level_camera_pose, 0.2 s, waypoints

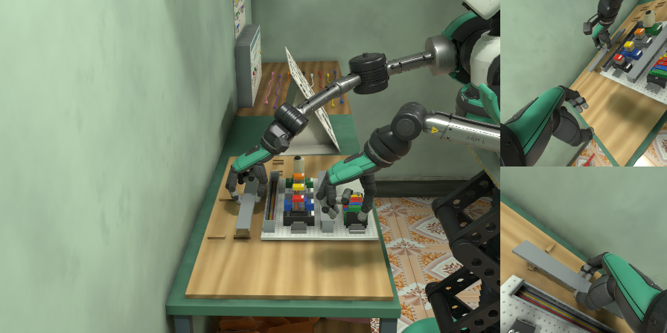R -31 600 1277, -1 100 1, -100 -1 9, 26, tips 15 27 124, 24 68 125, 6 68 125, -10 40 59, -21 39 54. L 162 501 987, -1 100 1, 91 1 -42, 38, tips 14 -20 124, 23 -74 126, 6 -73 126, -10 -40 66, -21 -39 60. Base. Camera 664, -2 38 93, 100 5 0
R492650569499600501400499509026t500500500i500500500m500500500r500500500l500500500 L540625497499600501591501458038t500500500i500500500m500500500r500500500l500500500 B500500500

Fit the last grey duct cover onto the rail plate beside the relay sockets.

R497645573499600501400499509011t502520494i499489497m500490496r500501498l500500499 L541625497499600501591501458038i500499500
